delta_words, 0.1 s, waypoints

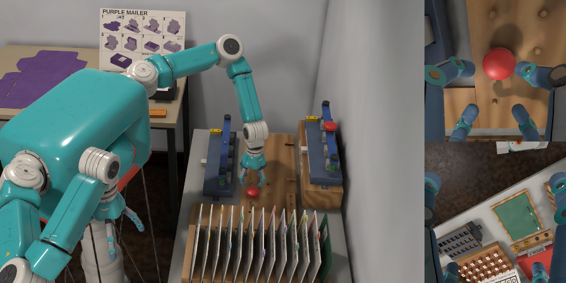R -237 986 890, 0 100 0, 98 0 20, 126, tips 0 -73 123, 72 0 123, 0 72 123, -72 0 123. L 154 1304 1432, 0 100 0, 77 0 64, 57, tips 0 35 123, 35 0 123, 0 -35 123, -35 0 123. Base. Camera 1388, 1 62 78, 100 -1 0

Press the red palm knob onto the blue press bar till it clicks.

R away 1 tipaway 0 L right 5 down 36 away 2 cw 1 close 1t500500500i500500500m500500500r500500500 B501500500
